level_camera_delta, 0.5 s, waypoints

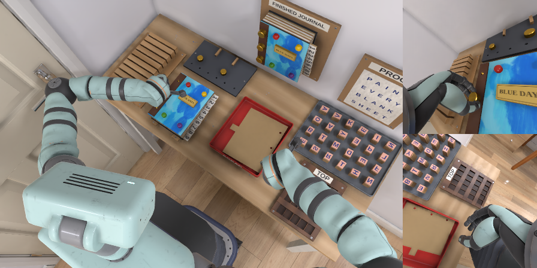R 74 867 228, -38 71 59, 39 71 -59, 20, tips 13 23 104, 20 56 105, 5 56 105. L -244 960 545, 0 100 0, 21 0 -98, 17, tips 13 -24 104, 20 -53 105, 5 -54 105. Base. Camera 1029, -12 92 36, 99 12 0

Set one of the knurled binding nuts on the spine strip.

R500500500500500500501t500499500i500500500m500501500 L501505500500502500485t501488497i499505498m500506498 B500500500
